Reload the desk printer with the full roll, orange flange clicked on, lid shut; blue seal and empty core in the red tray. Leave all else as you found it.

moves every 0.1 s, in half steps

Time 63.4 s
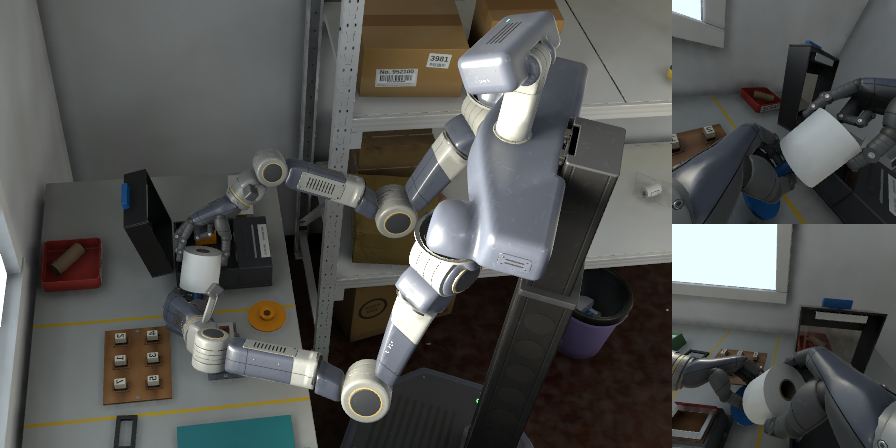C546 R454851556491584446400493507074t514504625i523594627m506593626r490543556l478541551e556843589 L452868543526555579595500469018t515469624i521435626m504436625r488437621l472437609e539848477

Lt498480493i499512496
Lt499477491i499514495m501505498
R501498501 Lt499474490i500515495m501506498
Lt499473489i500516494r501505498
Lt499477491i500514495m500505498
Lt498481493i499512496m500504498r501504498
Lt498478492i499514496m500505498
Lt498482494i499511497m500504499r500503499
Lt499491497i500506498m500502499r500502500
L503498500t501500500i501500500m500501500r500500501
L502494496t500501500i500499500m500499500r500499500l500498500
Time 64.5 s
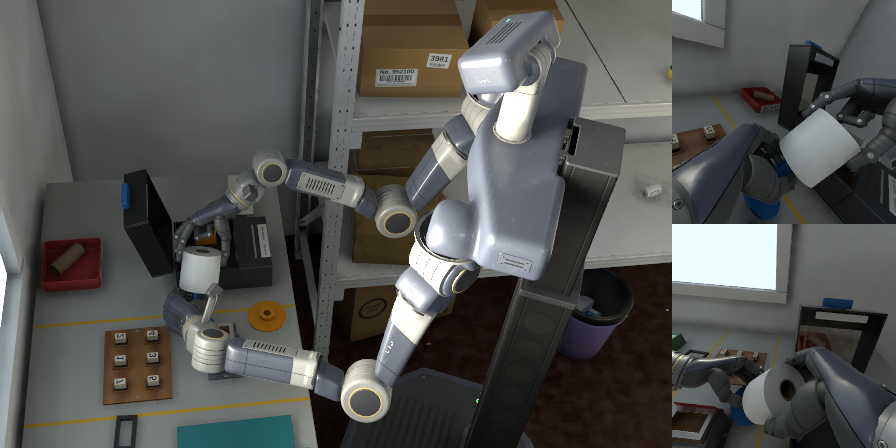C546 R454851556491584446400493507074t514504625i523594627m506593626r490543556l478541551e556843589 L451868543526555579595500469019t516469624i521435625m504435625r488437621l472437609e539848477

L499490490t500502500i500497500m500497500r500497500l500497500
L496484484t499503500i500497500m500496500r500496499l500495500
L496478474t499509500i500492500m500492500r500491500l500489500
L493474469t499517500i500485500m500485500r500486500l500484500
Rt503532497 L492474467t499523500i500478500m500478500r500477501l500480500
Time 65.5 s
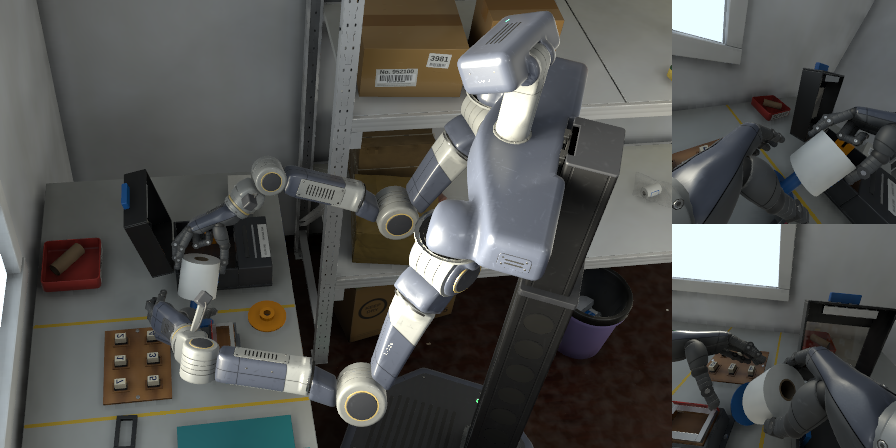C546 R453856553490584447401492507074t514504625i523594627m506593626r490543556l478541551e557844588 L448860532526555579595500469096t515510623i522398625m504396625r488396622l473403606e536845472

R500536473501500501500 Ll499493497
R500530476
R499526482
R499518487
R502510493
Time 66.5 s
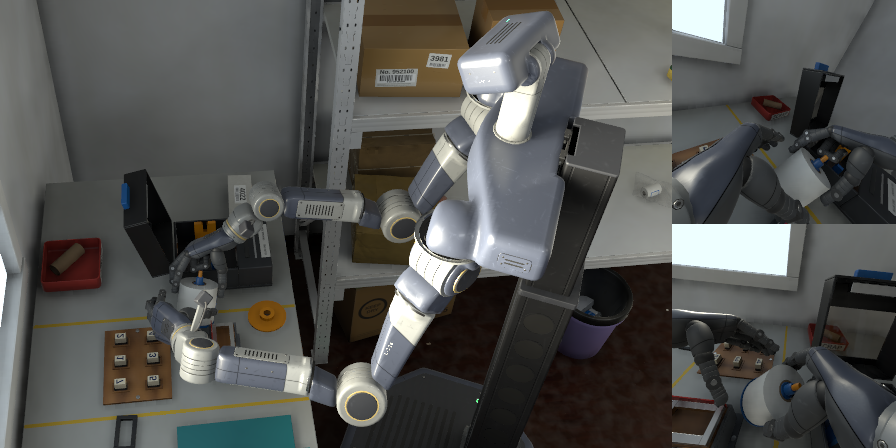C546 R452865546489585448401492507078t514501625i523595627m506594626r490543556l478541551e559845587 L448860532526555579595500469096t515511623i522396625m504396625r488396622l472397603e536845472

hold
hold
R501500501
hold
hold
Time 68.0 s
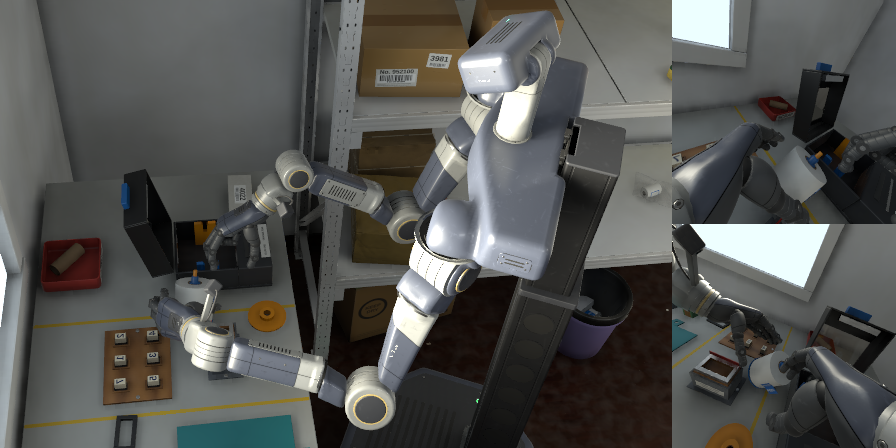C546 R473852553497596471402492484055t515513624i523586625m506581625r490541566l479539560e562847589 L449859533517561577598500478096t515511623i522396625m504396625r488396622l472397603e540846472

R591542469544464501500t500502500i500488500m500495500 L507492505493490501500
R571560468538468500500t500502500i500495500m500496500 L506496503497496500500
R551568473531474501500t500502500i500495500
R532558484521484500500i500499500
R516540494510492499500t501513498i500493499m500493498r500500498l500500498 L501498501
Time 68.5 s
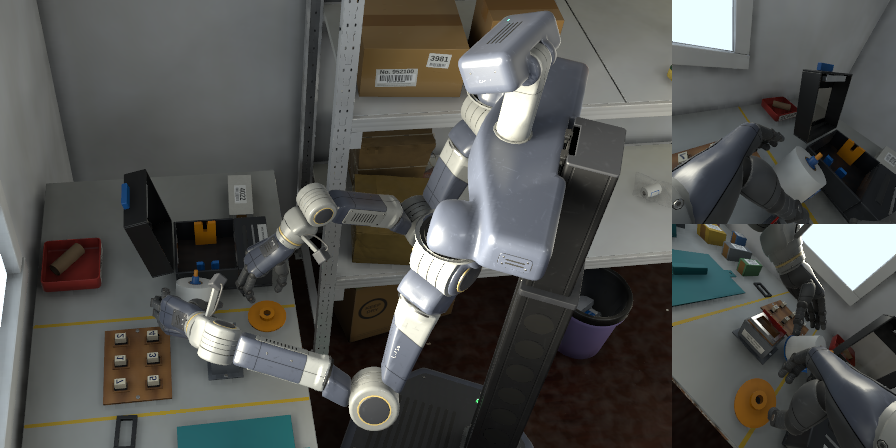C546 R487866547500600498408499461044t515517624i523577625m506575625r490541566l479539560e571852591 L450858533515563576598500481096t515511623i522396625m504396625r488396622l472397603e541847472

R507520499503496500500t501504500i500498500m500498500r500499500l500500499
Rt500499500m500501500l500499500
Rr500500501l500500501
hold
hold
hold
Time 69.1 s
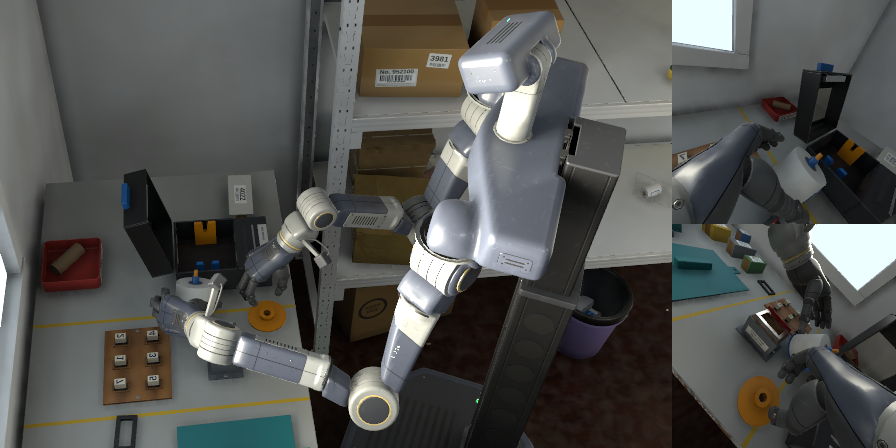C546 R488869547500600500409500459041t515519624i523575625m506575625r490540566l478539560e572853591 L450858533515563576598500481096t515511623i522396625m504396625r488396622l472397603e541847472

R503512500 L504506510500496500500
R504526499 L505514520499494499500
R506540497501500499500 L506522533497490497500
R507548496 L505530541497486497500
R506542497 L504530540499488499500
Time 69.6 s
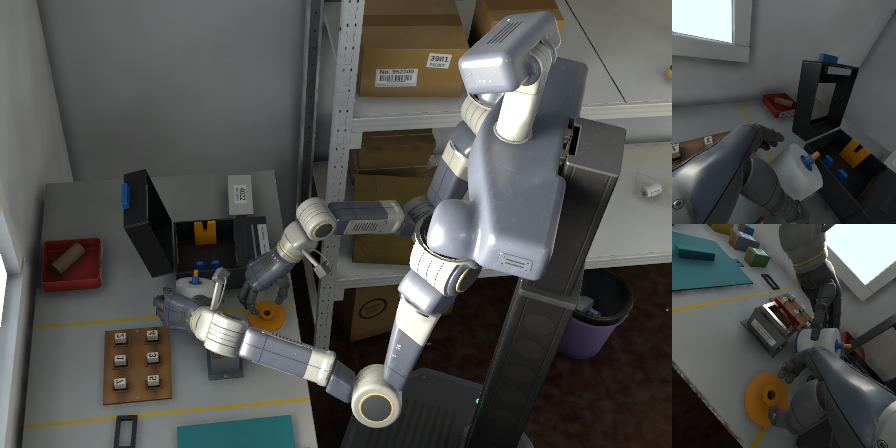C546 R488877546501600500409501459041t515518624i523575625m506575625r490540566l478539560e575854592 L450863540510564576599498488096t515511623i522396625m504396625r488396622l472397603e544850475

R504530502 L504522531500494500500
R504518502 L506514522
R503512500 L504508513
L503504506
Ri501501500
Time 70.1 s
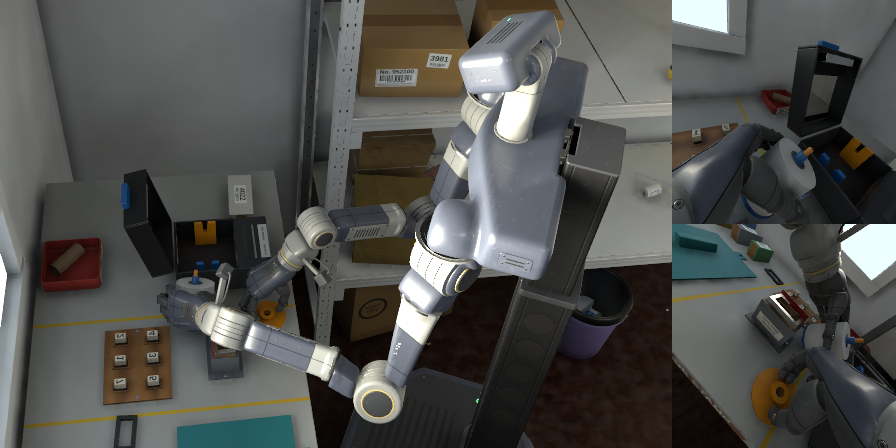C546 R488882546500600500409500459041t515518624i523574625m506575625r490540566l478539560e577855593 L450867545508564577600498491096t515511623i522396625m504396625r488396622l472397603e545851478

hold
Rt500505500i501497500m500496500 Lt500492501i499504501m500504500r500504500l500502501
Rt500512500i500489500m500489500 Lt500484501i499512501m500512500r500512500l500508504
Rm500488500 Lr500512500l500507504
Rt500503500i500498500m500499500 Lt500489500i500510499m500512500r500512500
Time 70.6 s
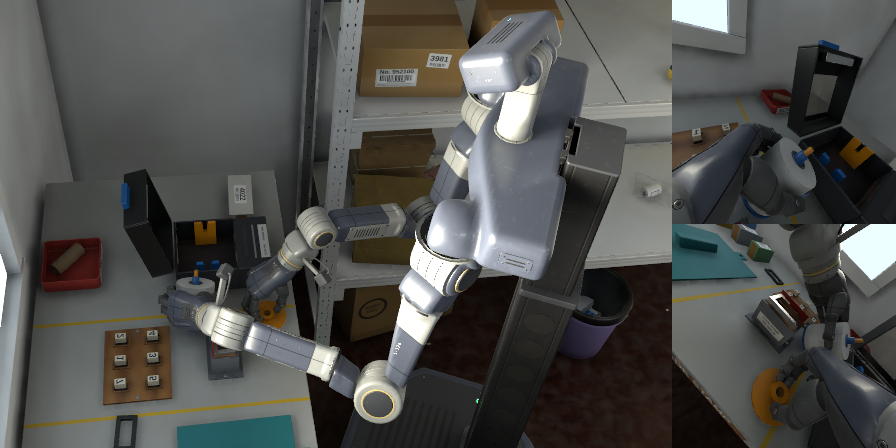C546 R488882546500600500409500459027t514525625i524567626m506566626r490540566l478539560e577855593 L450867545508564577600498491077t515498624i521406626m504406625r488406622l472403606e545851478

Rt502513497i499495499m500496498r500500499l500500499 L501498501t500499500i500497499m500499500r499500500l500505502
R503504503t503525491i498490496m500490495r500500497l501500497 Lt501485501i500502501m500501500r500501500
Rt504533487i498484495m500485494 Lt501470499i500509502m500504500r500502500
Rt503530488r500500497 Lt501463496i500517502m500509500r501505500
Rt503530488i498483495m499485494r500500497l501500498 Li500518501m501511499
Rl501500498 Li500519500m501512499r501506500l499499500
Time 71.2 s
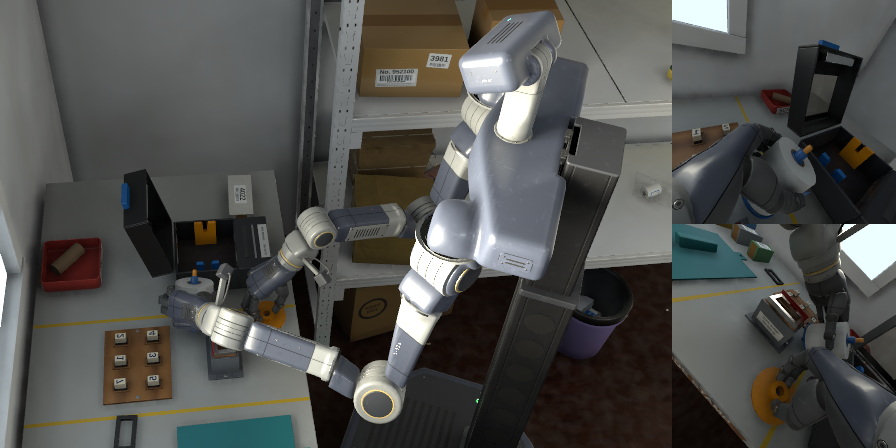C546 R488882546500600500409500459023t515528624i524567625m506566624r490540562l479539556e577855593 L450867545508564577600498491074t516495625i521406626m504406625r488406621l473410609e545851478

Rm499485494r500500497l500500498
Rr500500497l500500498 Lt500465495
Lr500506501
Rr500501497l500501498
R503494503 L500496500504500499500
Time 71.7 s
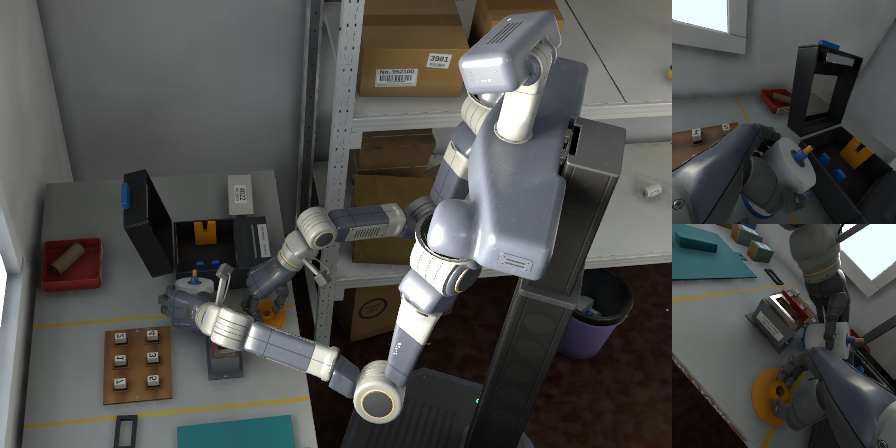C546 R488882546500600500409500459023t515528624i524567625m506566624r490541558l479540553e577855593 L450867545509563577600497491074t516495625i521406626m504406625r487406622l472409609e545851478

R503482503 L497496494510502499500
R499454501500502500500t503527490i498484495m499487495r500501499l500501499 L493492490517506498500
R494428503499506501500t502520493i498488496m500490496r500501499l500501499 L489490485524508497500
R481406506498512504500 L487490482529508496500t499465495r501505500
R467396511498518504500r499501499l500501499 L488492481531508496500
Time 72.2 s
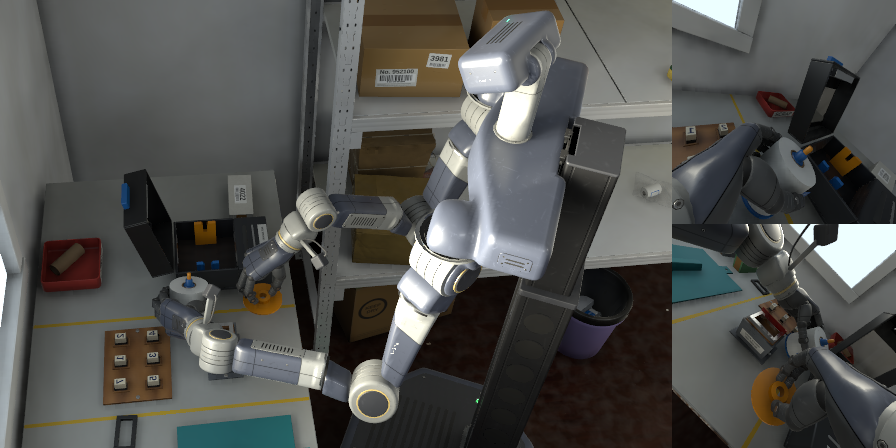C546 R485865547498600499406498465024t515527624i524567625m506566624r490542557l478541551e571852590 L447866541516546587599496484074t515495625i521406626m504406625r487406622l472409609e542850478

R457394515496524504500t502522493i498488497 L488494481531510496500
R447400516496528504500 L487498482531510496500
R433418513496530504500 L487500485530508497500
R420438508494530505500 L489502485527506497500
R411462503495526507500 L493502490521506497500
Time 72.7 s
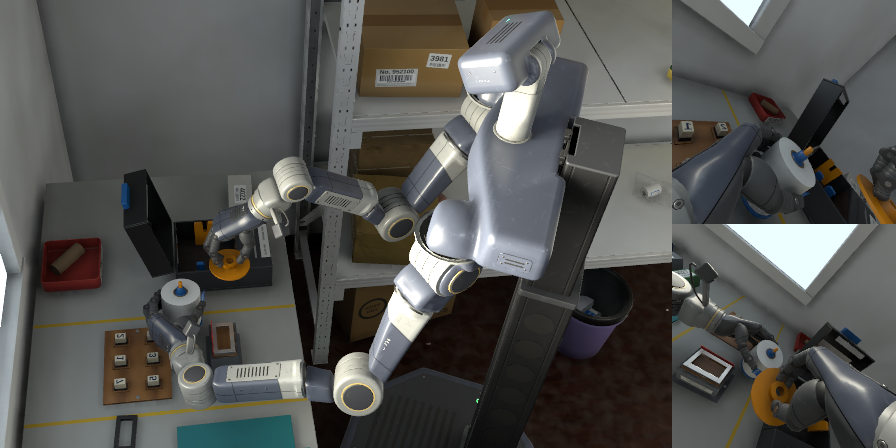C546 R466843550494600496401494491024t515527624i524567625m507566624r489542556l478542551e554840583 L444865537524520595597498476074t514495625i521406626m504406625r488406621l472409609e535847479

R409482499497524506500t502523492m499489496r500501500 L496502496514504498500
R429496497498516504500t503526491i498486496m499488496 L500500500e486492497
R455502498498510504500t503529489i498484495m499486495
R480504499t503531488i498483494m500485494
Rt503528490i498485495m500487495
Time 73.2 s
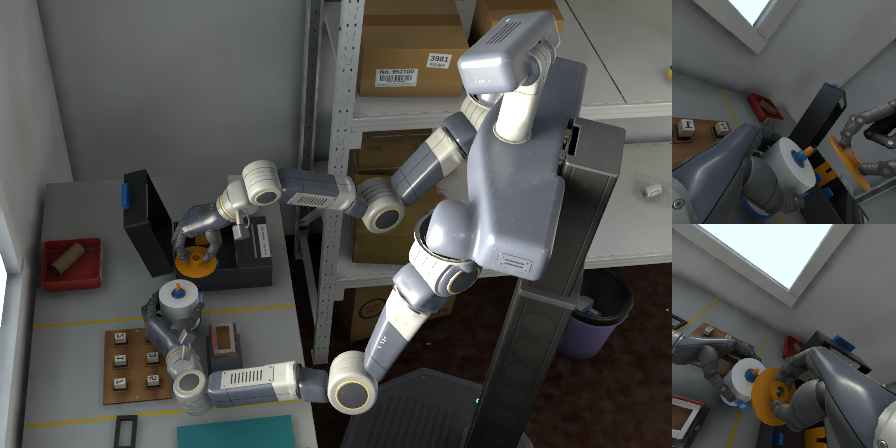C546 R452843549491600495400491503023t515527624i524566625m506565625r490543556l478542551e546831580 L443865537526516595597498474074t515495625i521406626m504406625r488406621l472409609e532846479

Rt502521493i499489496m500490496r500500499
Rt502522493i499489497 Lt501465495i499517501m500511500r501506501
R501498499
R493500490
R484502477 L503500500
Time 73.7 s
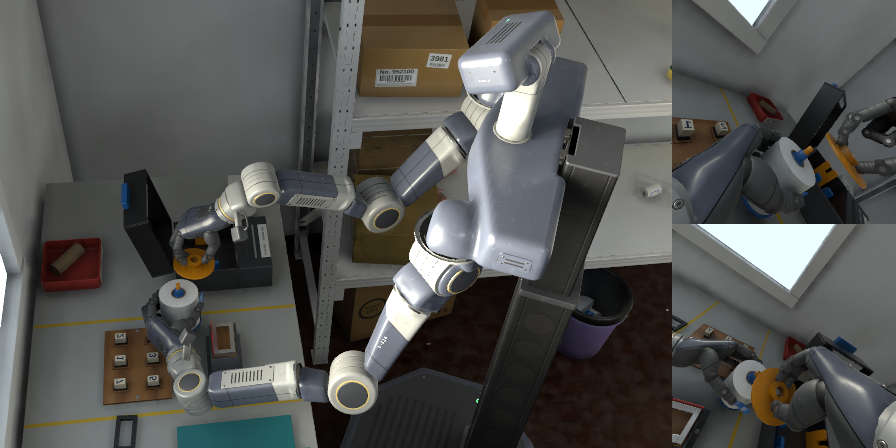C546 R451843547491599495400491502024t514527624i524566625m506565625r490543555l478542551e545830580 L443865537526516595597498474074t515495625i521406626m504405625r488406622l472409609e532846479

R476504468
R473504462497500500500
R476506468t502524493i498488497 L503500503
R483512475t503527491i497486496m499488495
R494518487500500506500t503530489i497485495m499486494
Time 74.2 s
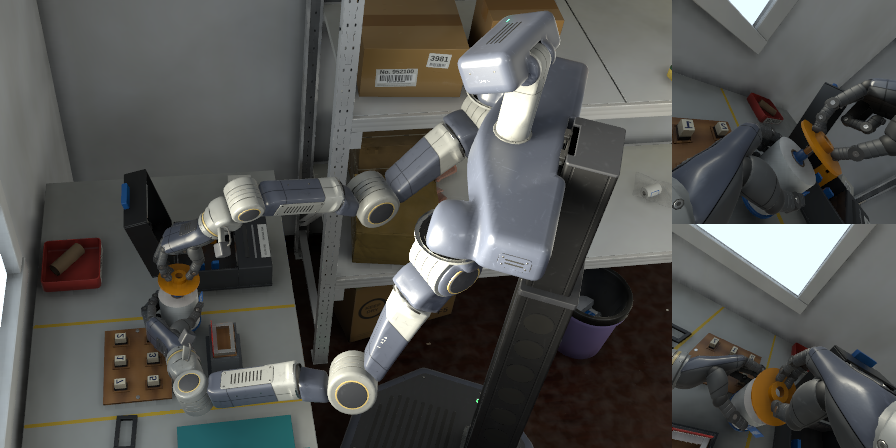C546 R444845539492599494400492502023t514527624i524566625m506565625r490543555l478542551e541822576 L443865537526516595597498474074t516495625i521405626m504405625r488406622l472409609e532846479

R503520497500500508500t502523493i498488497m500490496
R506520500499500511500t502522493
R507516499499500511500
R508512500500500508500t502522493
R507506502500500506500
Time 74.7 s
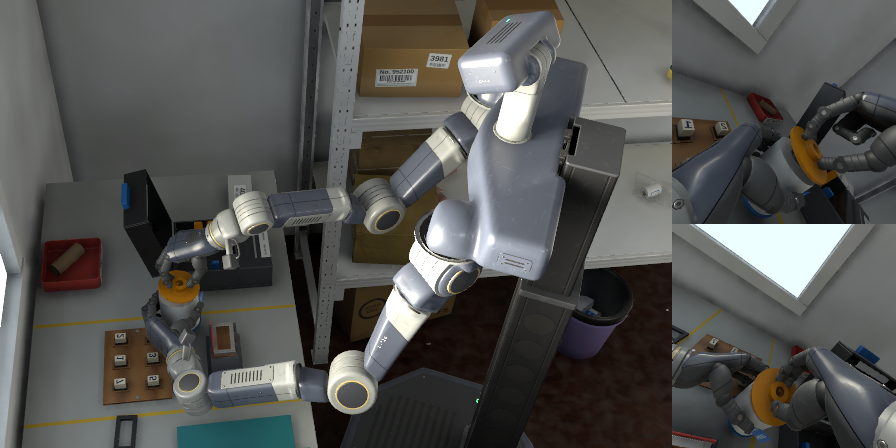C546 R444850538483598494401483503024t514527624i524567626m506566625r490543555l478542551e545828577 L443865537526516595597498474074t516495625i521406626m504405625r488406622l472409609e532846479

R504506502
R503508500
R500506500
R499504501
R496500501500500497500
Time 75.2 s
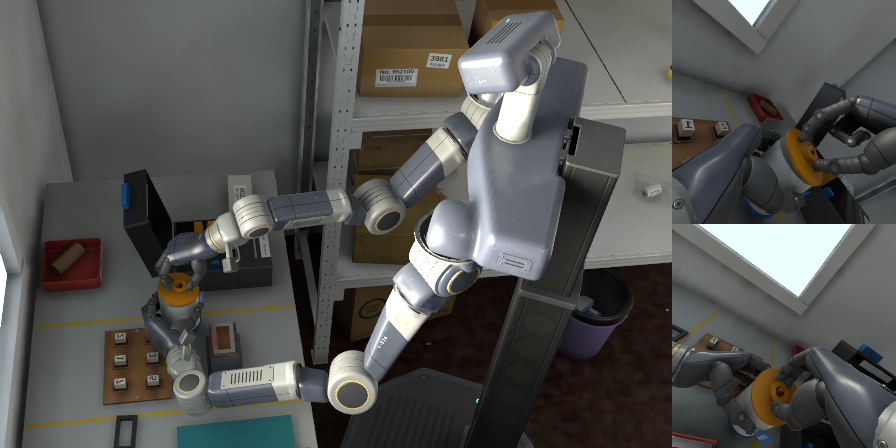C546 R444852538483598494402483502024t514527624i524567626m506566625r490543555l478542551e546829578 L443865536525516595597498474074t516495625i521406626m504406625r488406622l472409609e532846479

R496500501500500492500
R496500501499500484500
R497502503500500479500 Lt498466495r500505500
R499504501498498480500
R501506501499498484500
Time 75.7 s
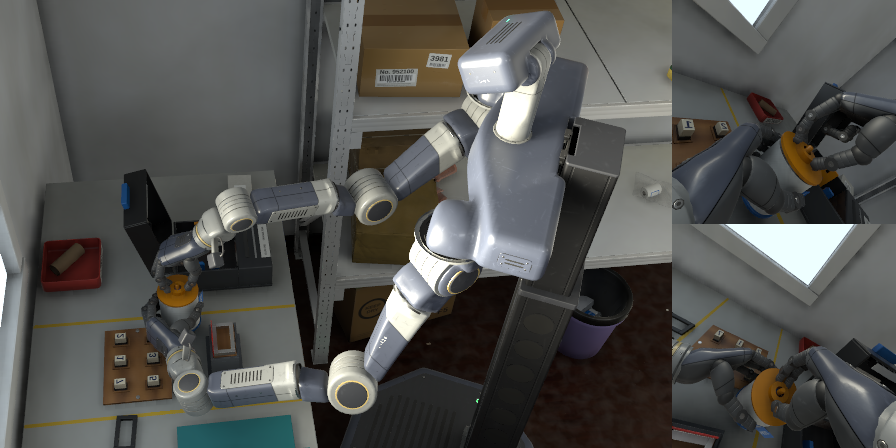C546 R443854538498600494400498502024t514527624i524566626m506566625r490543555l478542551e540820576 L443865537526516595597498474074t516495625i521406626m504405625r488406622l472409609e532846479

R504502502500500492500
R504498502 Lr501506500
hold
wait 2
R504500502
R504506502
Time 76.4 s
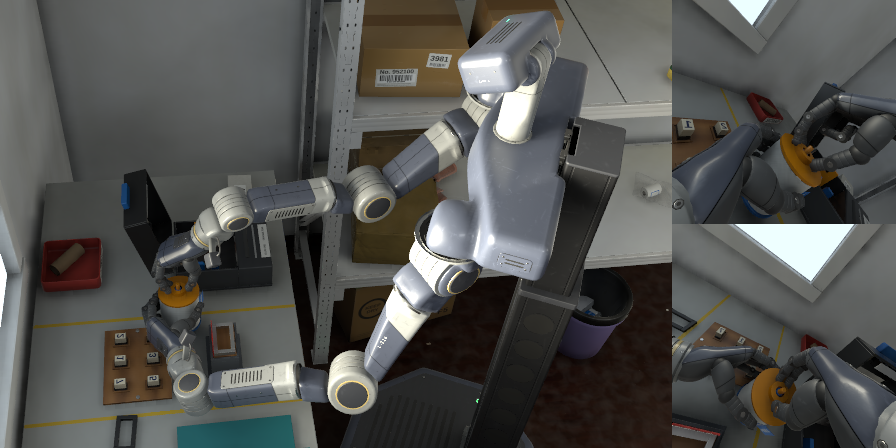C546 R443854538501600494400501502024t514527624i524567626m506566625r490543555l478542551e539818575 L443865537526516595597498474074t515495625i521406626m504406625r488406621l472409609e532846479

R506514500
R506518500
R507524502t504525491i498487495m499488495
R507530502t504528490i498485495m499487495
R507534502t505531488i497484494m499485494
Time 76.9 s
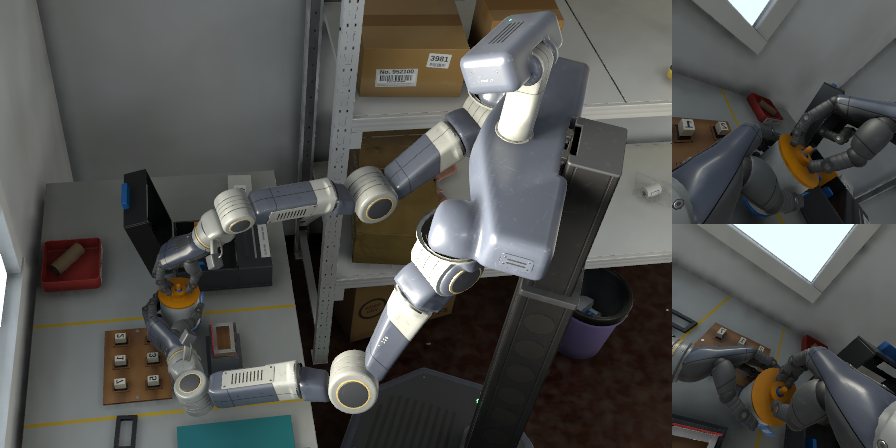C546 R444855538499600493400499502023t514527624i524566625m506565624r490543555l478542551e540818575 L444865536525516595597498474074t514495625i521406626m504405625r488405621l472409609e532845479

R510538502t504532487m500486494
R510544502i498485495
R510548502502500496500 L500500503500500500500
R510550505 Lt501466495r500507501
R510550505
hold
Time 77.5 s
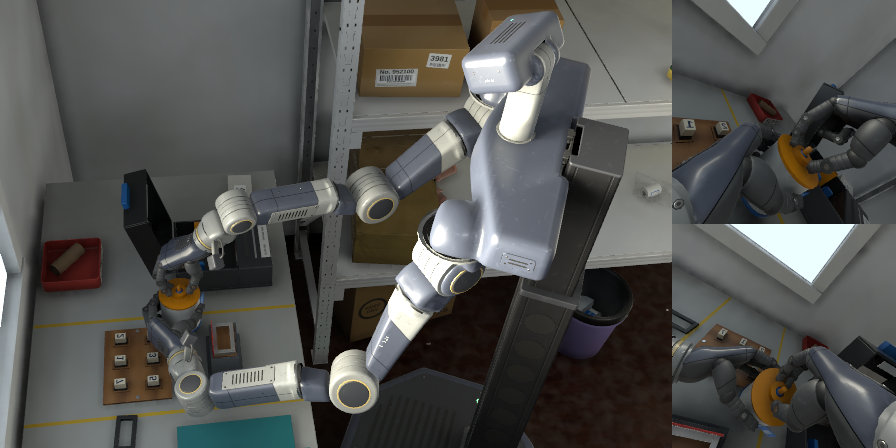C546 R444855537499600493400499502023t515527624i524566625m507565624r490543555l478542551e540819575 L444865536525516596597499475074t513495625i521406626m504406626r488405622l472409608e532845479

hold
R508536506 Lt503466495r500506501
R505522506
R503508506
R503496506
R504494504
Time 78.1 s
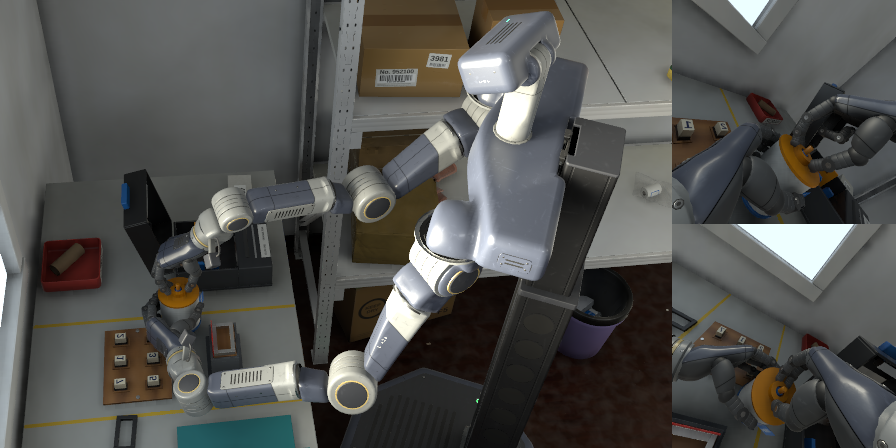C546 R443855538501600494400501502023t515528623i525567625m507566624r490543555l478542551e539818575 L443865537526516595597499474074t516495625i521406626m504406626r488406622l472409609e532846479

hold
R506494500
hold
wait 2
R503496503t503524492i497488496m499488495
R503494506t501508498i499496499m500496499
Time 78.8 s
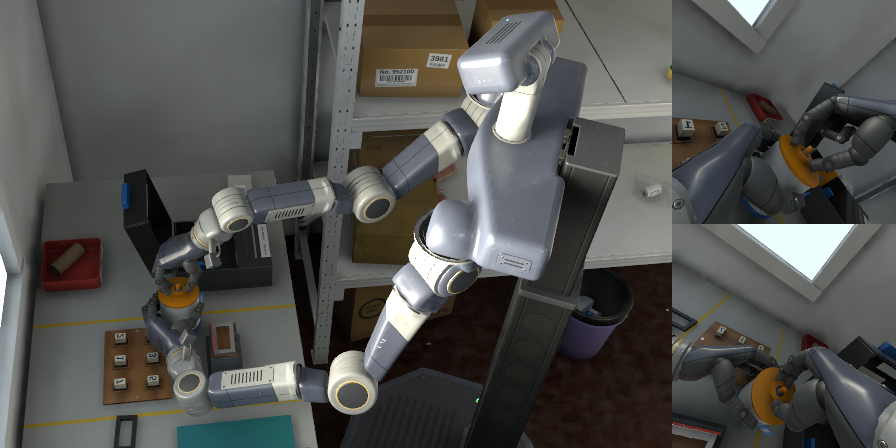C546 R443855538501600494400501502023t515528623i525567625m507566625r490543555l478542551e539818576 L443865537526516595597499474074t516495625i521406626m504406626r488406622l472409609e532846479

R502490509t500499500i500501500m500501500
R501474510t500498500i501502500m500502500
R502456511497500500500t500497500i500503500m500503500
R512450522487502501500t500494500i500505500m500505500r500499502l500499501
R522450536476504500500t500503501i499496500m500496500r500497511l501497509 Lt499466495r501505500
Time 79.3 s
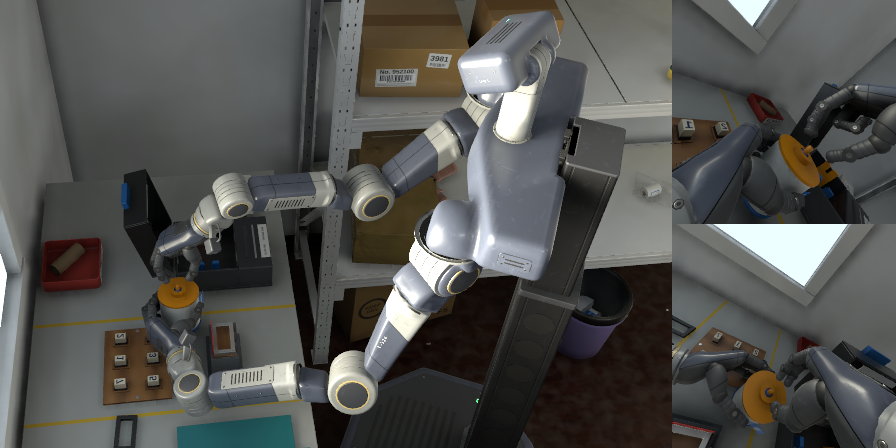C546 R444846541500599490400501502030t515525624i525571625m507570625r490543556l478542551e539819577 L443865536525516595597499475074t516495625i521406626m504406626r488406622l472409609e532846479

R534460558460504501500t500504501i499495500m500495500
R542468573449504503500t500504500i499495500m500496500r500499508 L503498503
R547474581443506503500t500505500i500495500m500496500 L503488503
R549476583440506503500t500504499i500499500m500499500 L506474503
R549484580440506503500t501514497i499494499m499494498r500500498l500500498 L512452510504500499500
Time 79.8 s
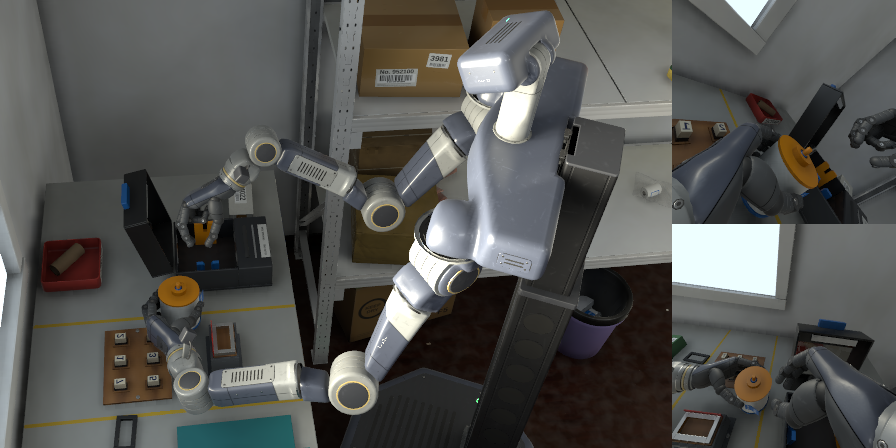C546 R454837558495584447400499507018t515530624i524564625m507564625r490540566l479539560e549836586 L444863537526516595597498474074t513495624i520406626m504406626r488405622l472409608e533846479

R550494579440506503500t500502500i499498500m500499500r500500499l501500500 L523440519508502500500
R552508580440506503500t501511497i499493498m499494498r500500498l500500499 L539436534513502499500
R549522577440506503500t499494501i500502500m500502501r500500501l500500501 L553440546517502498500t503466495l500501500
R541532557443504503500t500495501i501501501m500501501 L557442551517502498500
R534534531449504503500 L554448551517504498500e537520517
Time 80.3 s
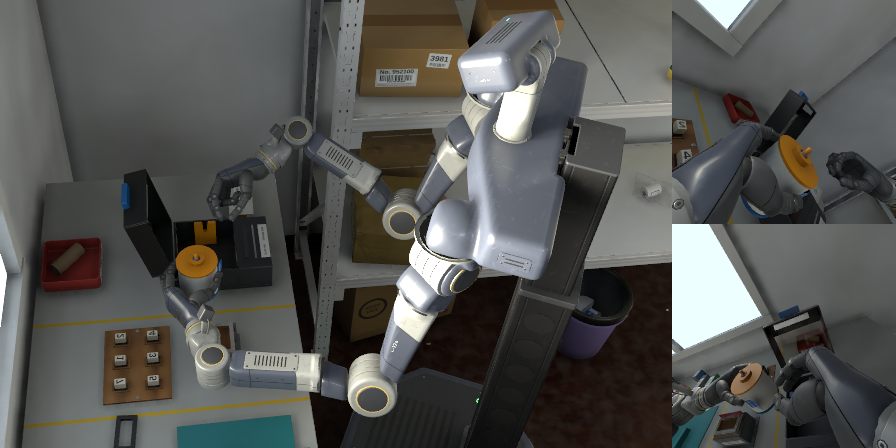C546 R467839576489544411401501513012t515535623i523562625m506561625r490540565l478539559e564849592 L454848546527504596596500473074t513495624i520406626m504406626r488405622l472409608e543852482

R521526502462504503500 L542460537514504498500t504465495l500499500e526512511
R509518486476502500500 L530472524510502499500
R505508487 L515484511506500500500
R503502494497500500500
Ll500502501
